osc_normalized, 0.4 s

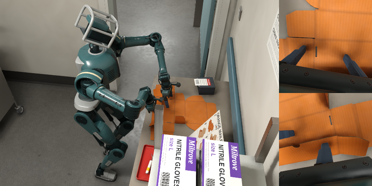R 420 -74 41, 38 3 -93, 9 -100 1, 0. L 482 97 16, 20 -2 -98, -9 -100 0, 110. Base. Camera 607 -1356 1410, -17 72 -67, 98 21 -3

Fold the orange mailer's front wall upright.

[0.012, 0.003, -0.043, 0.000, 0.000, 0.000, 0.99, 0.000, 0.000, 0.000, 0.000, 0.000, 0.000, -1.00, 0.000, 0.000, 0.000]
